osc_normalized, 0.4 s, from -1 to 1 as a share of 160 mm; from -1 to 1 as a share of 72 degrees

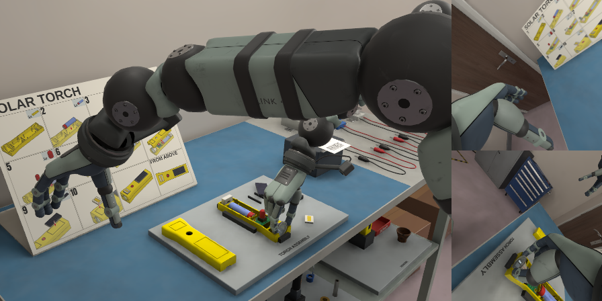R 455 -175 45, 0 0 -100, 40 92 0, 16, tips 12 20 105, 13 60 105, 5 37 54, -9 36 48. L 632 202 242, 0 0 -100, -100 0 0, 81, tips 13 10 103, 18 -89 104, 3 -89 105, -11 -90 102. Base. Camera 258 658 602, 33 -84 -43, -93 -38 3

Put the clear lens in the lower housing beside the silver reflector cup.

[0.000, 0.000, 0.000, 0.000, 0.000, 0.000, 0.41, 0.000, -0.054, 0.000, 0.001, 0.045, -0.005, 0.000, 0.000, 0.000, 0.000, 0.000, 0.000, 0.000, 0.000, 0.000, 0.000, 0.000, 0.000, -1.00, 0.000, 0.000, 0.000, 0.000, 0.000, 0.000, 0.000, 0.000, 0.000, 0.000, 0.000, 0.000, 0.000, 0.000, 0.000]
